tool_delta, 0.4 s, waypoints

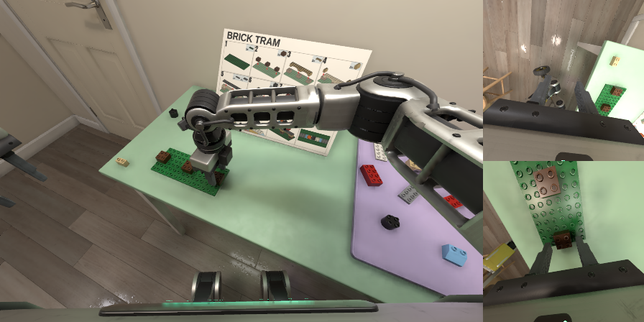R -68 418 275, 0 100 0, 40 0 91, 46. L -402 291 161, 0 100 0, 40 0 92, 46. Base. Head -1 53. Camera 461, 0 80 61, 100 0 0

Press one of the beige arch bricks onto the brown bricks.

R424520474500500506500 L500500500 B500500500
